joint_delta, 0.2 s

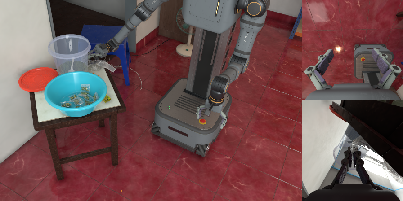R joints -21 40 35 -157 -76 7, 314 -609 542, 99 -9 14, 14 91 -40, 1. L joints 1 0 106 0 -107 0, 422 216 534, 0 0 -100, 0 -100 0, 106. Torso joints 471. Camera 1461 429 1538, -67 -34 -66, -50 86 6

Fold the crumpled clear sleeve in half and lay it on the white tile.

R532496460499498526499
